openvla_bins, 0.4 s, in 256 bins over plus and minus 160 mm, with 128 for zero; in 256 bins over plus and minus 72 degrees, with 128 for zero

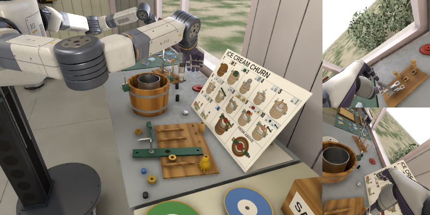R 95 -128 820, 0 85 53, 38 -49 78, 96, tips 15 -12 123, 21 106 124, 4 106 125, -13 107 122, -28 104 102. L 12 -382 1313, 5 83 55, -91 27 -33, 6, tips 15 -32 125, 16 -61 126, 6 -44 74, -10 -40 66, -22 -39 59. Base. Camera 1341, 0 -85 -53

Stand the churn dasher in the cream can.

128 128 128 128 128 128 255 128 128 128 128 128 128 128 128 128 128 128 128 128 128 128 128 133 131 128 128 128 1 128 125 128 128 132 128 128 128 128 128 128 128 128 128 128 128 128 128
